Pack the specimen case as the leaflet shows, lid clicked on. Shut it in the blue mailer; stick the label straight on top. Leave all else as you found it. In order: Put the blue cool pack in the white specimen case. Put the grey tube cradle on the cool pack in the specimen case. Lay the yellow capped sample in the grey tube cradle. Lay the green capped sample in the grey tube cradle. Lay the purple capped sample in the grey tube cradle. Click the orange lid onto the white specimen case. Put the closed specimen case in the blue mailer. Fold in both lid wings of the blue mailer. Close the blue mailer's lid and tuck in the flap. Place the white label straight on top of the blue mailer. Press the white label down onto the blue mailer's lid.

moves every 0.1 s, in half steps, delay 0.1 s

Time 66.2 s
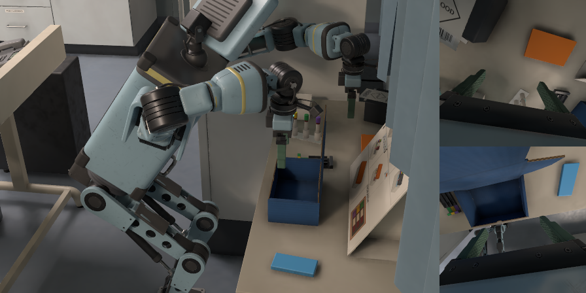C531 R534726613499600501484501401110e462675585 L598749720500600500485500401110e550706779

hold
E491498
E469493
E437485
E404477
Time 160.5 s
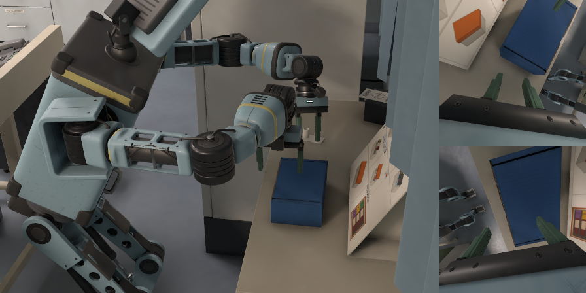C531 R530744617502600500598498480095e488691552 L560746669505591458403495477042e501703745

R448494396e443498405 L542504582499422506500
R447496400499500502496e437498411 L541504584495422504496
R457496417 L539504583492424502500
R468496437499500502496 L539502583488424500496
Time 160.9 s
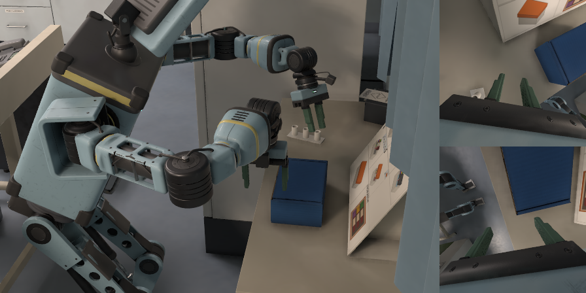C531 R519742597502600500598498480088e475691533 L569746687526590464432491427034e496702756

R483500465 L537506582484424500500e470500547
R495500488500500500496 L539502583479424500500e469500544
R500500500 L539500583474426497500e472506539
R500500500500500500496 L539502583471428495500e471510536
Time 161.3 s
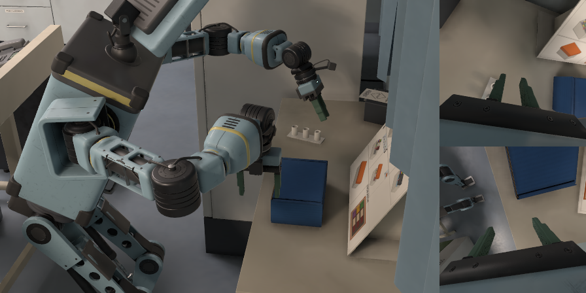C531 R517742592502600500598498480080e471692529 L577747705545584471481477404030e489703766

L540500581468430496500
R500500500500500500496 L540500581464432494497
L537500582461434492500
R502500501499500502496 L537500582457434490500
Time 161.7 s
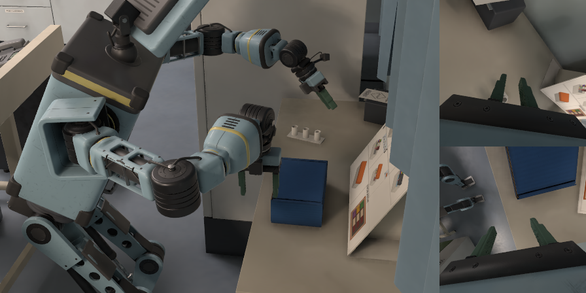C531 R517742592502600500598498480072e471692529 L585747723562575478527452416027e483706772

L539500583454436488500
R500502500500500500496 L539500583450440487500e477516517
L537498582449444486500e481514514
R500500500500500500496 L535496578447448485500
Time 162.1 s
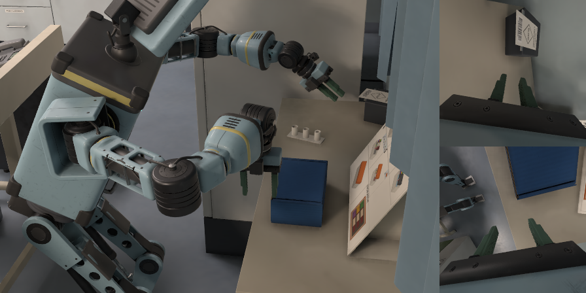C531 R517742592501600499598498480064e471691529 L594746742578561485551425459027e478710776

R500500500 L529500568453458486500
R500498500500500500496 L524498552463470489500
L514500528481484494500
R500500500500500500496 L504500509494494499500
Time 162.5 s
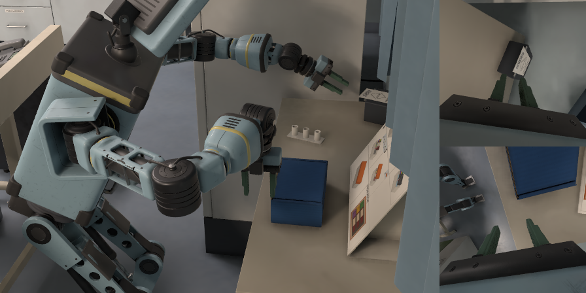C531 R517742592501600499598499480056e471692529 L599746753585551489550414493027e477714777

hold
R500502500500500500496
hold
R500500500500500500496
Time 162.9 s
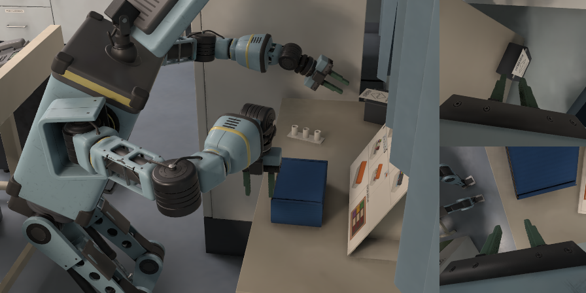C531 R517742592501600499598499480048e471692529 L599746753585551489550414494027e477714776

hold
R500500500500500500496
hold
R500500500500500500496
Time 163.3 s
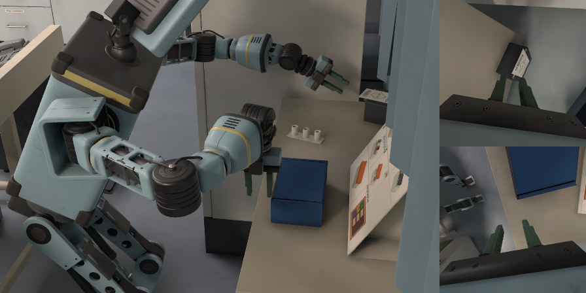C531 R517742592501600499598499480040e471692529 L599746753585551489550414493027e477714776

hold
R500500500500500500496 L503502499499500497500
L514508499499500486500
R500500500500500500496 L528518499497500476500
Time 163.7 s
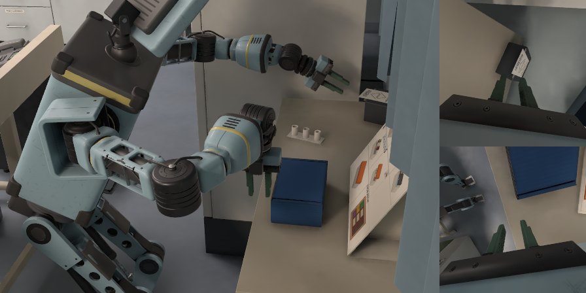C531 R517742592501600499598499480032e471692529 L600746753588547489546412494027e477715776

L535524499495500468500
R500500500500500500496 L538522501496500466500
L539520499497502473500
R500500500500500500496 L540514497497500480500
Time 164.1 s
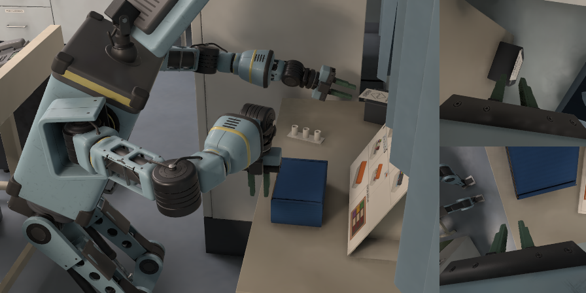C531 R517742592501600499598499480024e471692529 L608752753596526487526403496027e480725769

L541506495498500487500
R500500500500500500496 L537504495
R500500500 L522496501
R500500500500500500497 L506498501500498500473
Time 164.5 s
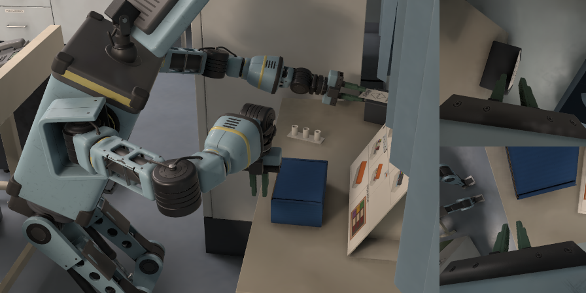C531 R517742592501600499598499480016e471692529 L615752752597520486520402497027e487722762

L499498502
L500494500
L500494500
L500494500
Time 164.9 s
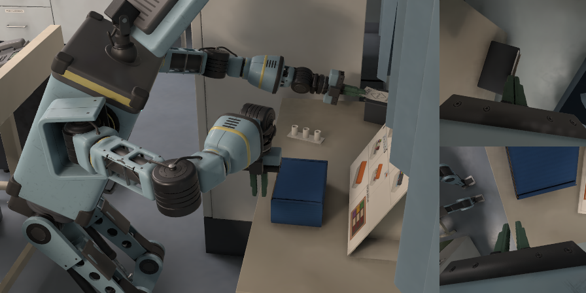C531 R517742592501600499598499480013e471692530 L615751752597520487520402497000e487723762

hold
L500498500
hold
hold
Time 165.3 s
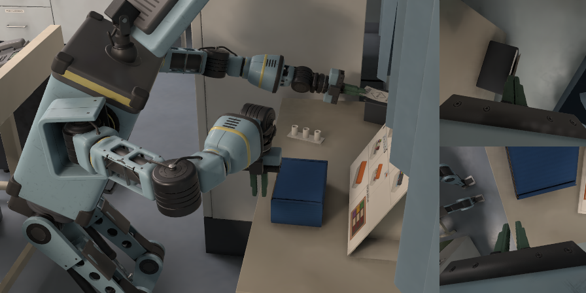C531 R517742592501600499598499480013e471692530 L615751752597520487520402497000e487723762

hold
R528496504500518500500 L479474500
R556492506500538500500 L460448494499500502500e455510548
R573488508500548500500 L448444469501500503500
R582488508503552499500e537490545 L448456437504498502500
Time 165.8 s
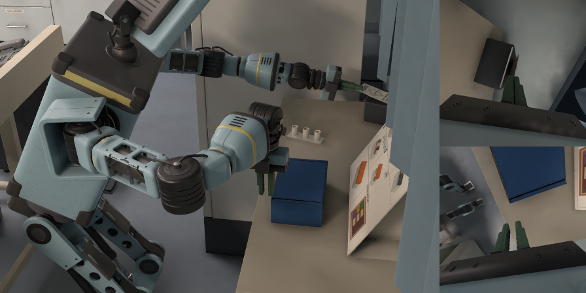C531 R525741593501600499593499462013e477691535 L610743751597521487521402497000e479726769

R593490510503558499500e539490553 L450470416504496502500
R597488510500562500500e545490568 L453476403504494500500
R584488509500554500500e541494566 L453486394504494500500
R567490507501542498500e528492552 L452488392502494501500
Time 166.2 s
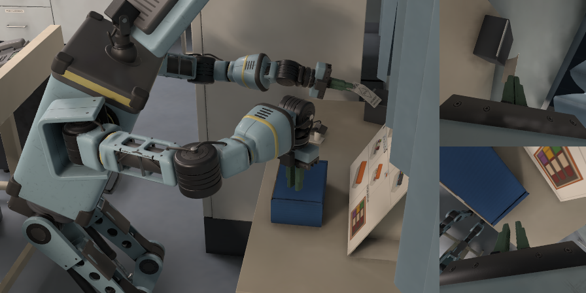C531 R545738595500600500568500426013e486689549 L599737732597522492522403495000e475736766

R539496503501526498500 L450492391502494501500
R515496501 L449490392502494501500e512534454
L448496394502496501500e513532450
L448496394502496501500e513532443
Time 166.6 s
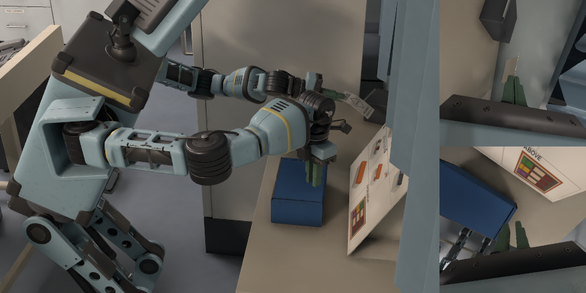C531 R552737596500600500555500417013e488689553 L588735709597523496523403495000e477744756

R501500498500500500500 L446502395500496500500e511534438
L445502397e509534434
L442504398498498499500e505534428
L439504398498496499500e505530425
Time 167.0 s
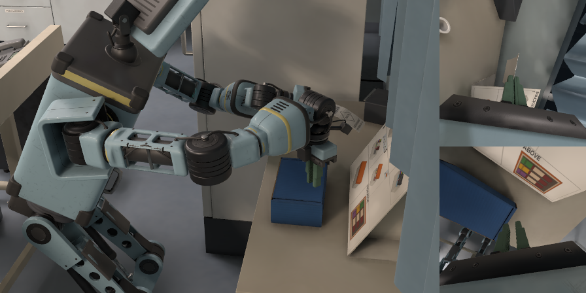C531 R552737596500600500555500417013e488688553 L576735686597523499523403495000e479752741

L437508399499496502500e505526421
L436508401501496503500e502524417
L435506403504496505500e500518413
L431508405505494507500e497514409
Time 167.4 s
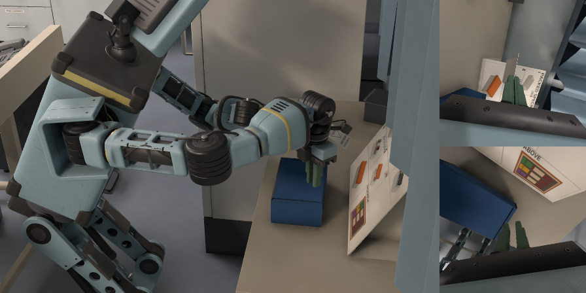C531 R552737596500600500555500417013e488688553 L562737664597524502524403496000e480757723

L430508407503492506500e496510404
L433508406502490508500e491504399
L438504405499488506500e480502386
L445502401495482504500
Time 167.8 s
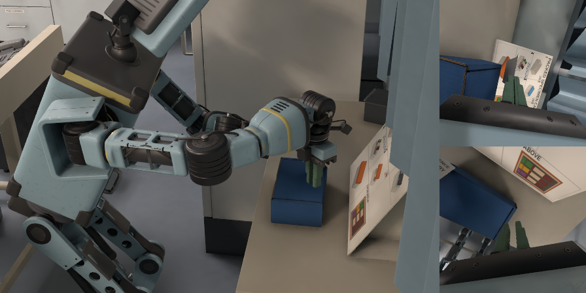C531 R552737596500600500555500417013e488688553 L547738643595529509530405496000e477758701

L456500410492480502500
L469496424491482500500
L484498455494488499500
hold
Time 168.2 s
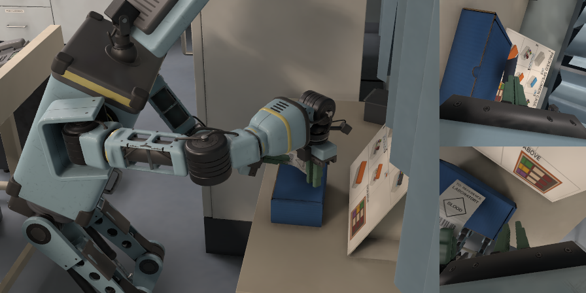C531 R552737596500600500555500417013e488688553 L538738625593531520530405505000e472755680

L500500500
hold
hold
L498526499497498501500e496506507
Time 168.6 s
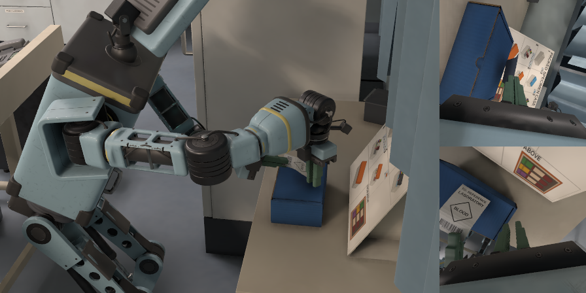C531 R552737596500600500555500417013e488689553 L538738624593531521530405506000e472755680

R502502505 L496550500e490514510
R506512535 L496552500e487516511
R514524567 L498540499
R518532592 L502522501
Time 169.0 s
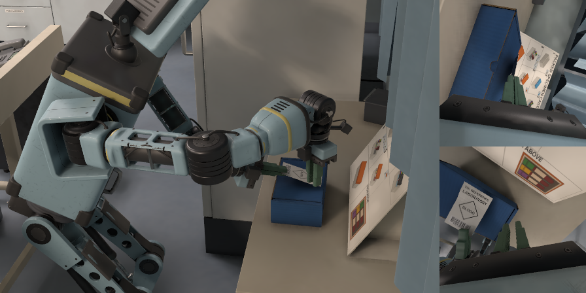C531 R553739601500600500555500417013e490690558 L537747624593531521530405508000e470758682

R520536600 L501508503
R517544589
R512550566
R507548533500500500500e506518535
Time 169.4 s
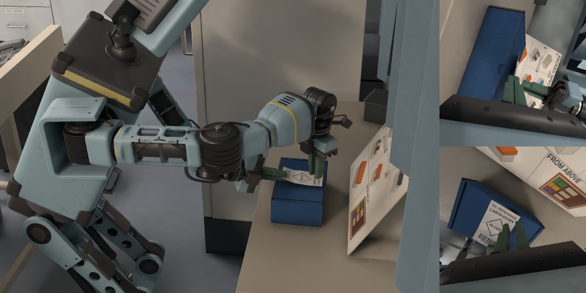C531 R557748621500600500555500417013e495695575 L537749624593531521530405508000e469758683

R504538509
R500520500
R500516500
hold
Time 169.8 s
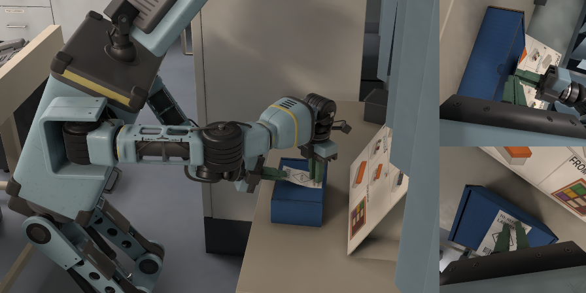C531 R557753623500600500555499417013e495696577 L537749624593531522530405507000e469758683

hold
L501496498497500501512
L500494500
L500496500
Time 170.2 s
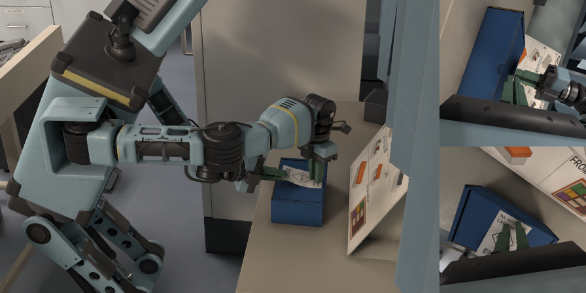C531 R557753623500600499555499417013e495696577 L537748624593531522530405508012e469757682

L498500499
L478498495
L454494493500500500540
L441488504500500500540
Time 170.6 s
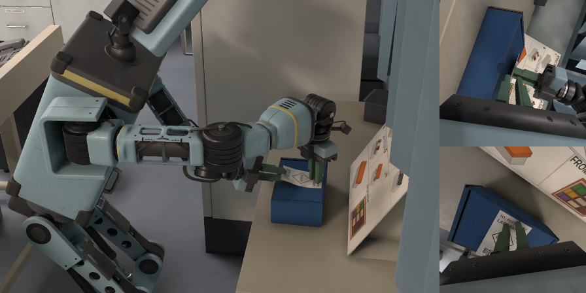C531 R557753623500600500555499417013e495696577 L533747623593531521530405508019e467759681

R500508500 L440482522502500501534
R497500501 L454476550e459536521
R492490502 L468472571500500500500e440546526
R474486506 L477472572e445538525
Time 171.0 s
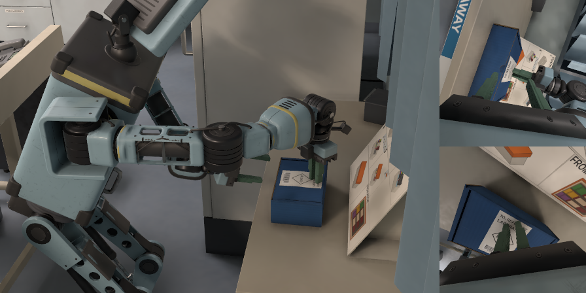C531 R557753623500600500555500417013e495696576 L522743631592532521531405507060e458766685

R459492507 L481478556e470522522
R469512503 L490490531
R488524500
R497518501
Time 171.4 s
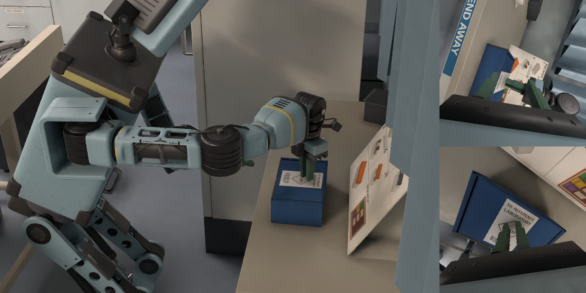C531 R551753625500600500555500417013e494697571 L518739640593532521531405508060e454769688

hold
R497498501
R490488501
R474486506
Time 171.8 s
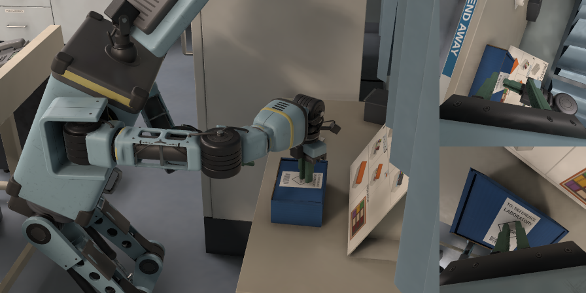C531 R550753625500600500555500417013e494696571 L519739640592532521531405508060e454769688

R459494507
R469512506
R487524502e498506495
R497518501
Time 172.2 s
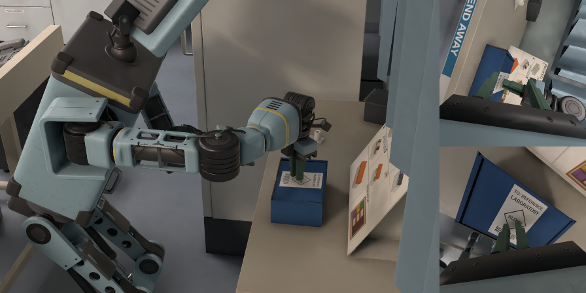C531 R544754626500600500555500417013e493697567 L518739640593531521531405508060e454769688

R500508500 L500500500
R497498501
R490488501
R475486504
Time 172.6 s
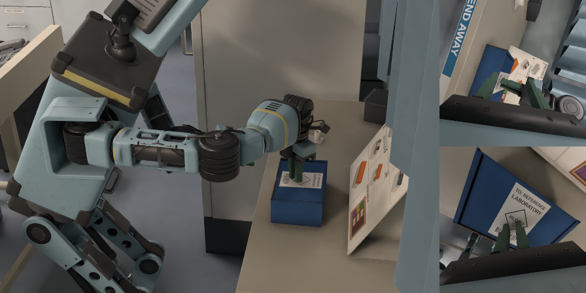C531 R543753626500600500555500417013e493696567 L519739640592532521531405507060e454769688

R459494507
R467510507
R486522504
R497518501
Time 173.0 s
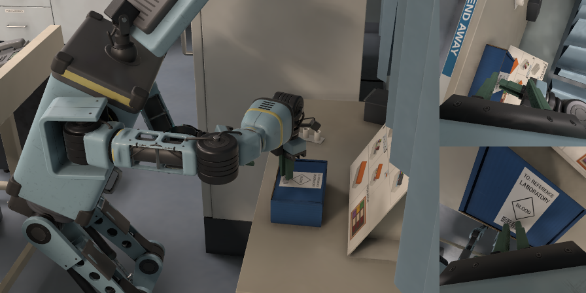C531 R536754627500600500555500417013e492697564 L518739640593531521531405508060e454768688

R500504500
R502478496
R505448487500500500540
R510438457500500500540e491462475
